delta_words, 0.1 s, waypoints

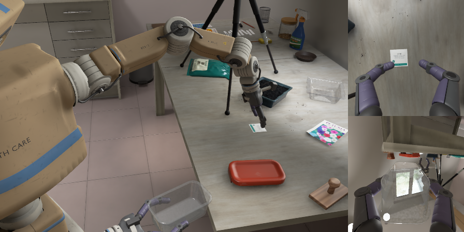R 3 663 523, 84 7 53, -53 0 85, 69, tips 0 -44 146, 0 41 146. L 321 663 946, 35 94 4, 13 0 -99, 53, tips 0 36 141, 0 -33 137. Camera 719, 0 57 83, 100 0 0

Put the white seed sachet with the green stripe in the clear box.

R right 0 close 15t500533492i500452483 L right 6 down 16 away 19 tipright 1 open 3t500501497i500496500
